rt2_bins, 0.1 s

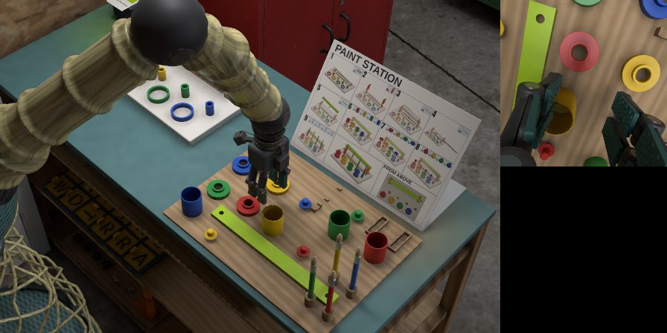R 621 -424 111, 0 0 -100, 100 8 1, 55. Base. Camera -153 -1259 1407, 44 51 -73, 76 -65 0

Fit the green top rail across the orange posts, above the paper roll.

0 118 114 129 128 128 128 129 128 128 128
